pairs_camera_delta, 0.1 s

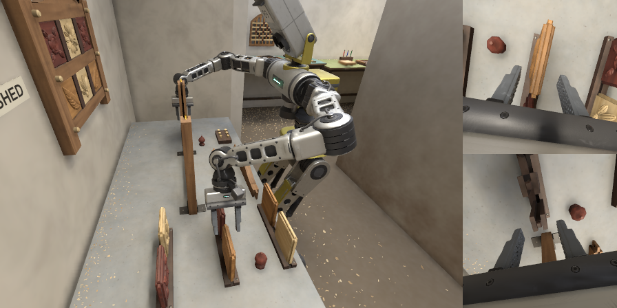R -265 -204 1332, -3 85 52, 98 -9 19, 50. L -13 217 696, 5 98 18, -98 8 -20, 55. Base. Camera 695, 3 -85 -53

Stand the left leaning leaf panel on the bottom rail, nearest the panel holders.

R: position x=+0 y=+0 z=+0 | L: position x=+0 y=+21 z=+15 | base forward=+0 left=+0 turn_left=+0.0
